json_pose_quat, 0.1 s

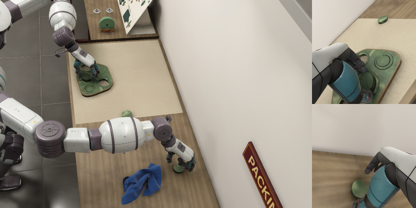R 953 -656 42, 0 -1 -100, 80 -60 1, 54, tips 21 7 153, 21 109 155, 9 54 93. L 598 -15 40, 1 0 -100, -91 41 -1, 50, tips 22 -22 153, 30 -92 155, 6 -93 154. Base. Camera 490 -1455 1456, 23 62 -75, 97 -24 10
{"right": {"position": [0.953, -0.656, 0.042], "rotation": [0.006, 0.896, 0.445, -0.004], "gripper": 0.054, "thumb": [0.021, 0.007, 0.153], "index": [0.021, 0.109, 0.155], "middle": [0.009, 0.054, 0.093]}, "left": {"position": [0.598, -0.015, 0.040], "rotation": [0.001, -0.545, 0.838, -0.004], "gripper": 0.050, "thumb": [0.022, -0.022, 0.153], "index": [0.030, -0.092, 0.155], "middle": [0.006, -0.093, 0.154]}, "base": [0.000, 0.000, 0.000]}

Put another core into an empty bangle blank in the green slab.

{"right": {"thumb": [0.021, 0.008, 0.153], "index": [0.021, 0.108, 0.155]}, "left": {"position": [0.598, -0.016, 0.038], "gripper": 0.035, "thumb": [0.024, -0.047, 0.148], "index": [0.029, -0.074, 0.151], "middle": [0.006, -0.087, 0.152]}}
